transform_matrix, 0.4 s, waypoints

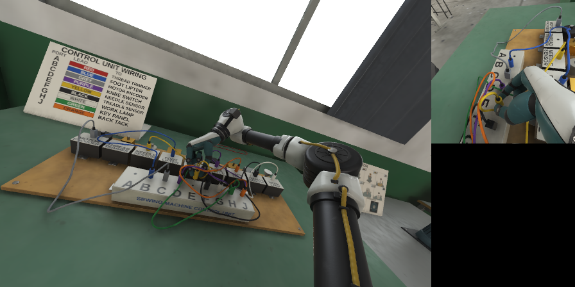R 470 -367 103, -57 40 -72, 69 70 -15, 2, tips 15 35 124, 16 59 126, 6 45 64, -10 42 56, -22 41 51. Base. Head -52 10. Camera 267 -78 372, 48 -78 -41, -72 -61 33
matrix: -0.446 0.694 -0.565 0.470 0.585 0.704 0.402 -0.367 0.677 -0.151 -0.720 0.103; gripper: 0.002; thumb: 0.015 0.035 0.124; index: 0.016 0.059 0.126; middle: 0.006 0.045 0.064; ring: -0.010 0.042 0.056; little: -0.022 0.041 0.051
base: 0.000 0.000 0.000
head: -0.914 0.169

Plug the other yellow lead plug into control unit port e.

matrix: -0.440 0.693 -0.571 0.464 0.575 0.706 0.413 -0.363 0.689 -0.146 -0.709 0.096; gripper: 0.000; thumb: 0.015 0.042 0.122; index: 0.017 0.050 0.123; ring: -0.010 0.043 0.056; little: -0.021 0.041 0.052
base: 0.000 0.000 -0.001
